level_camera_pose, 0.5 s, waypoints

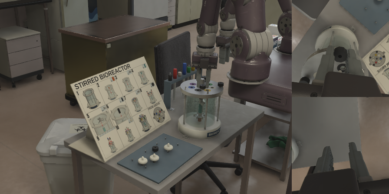R 383 549 1718, 0 100 0, 65 0 76, 30. L 224 526 1340, -1 100 0, -98 -1 18, 23. Base. Camera 782, 0 40 92, 100 0 0
R596637680500600500565500576030 L556631585499600500402499518023 B500500500

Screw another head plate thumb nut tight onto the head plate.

L563633593500600500400500493000
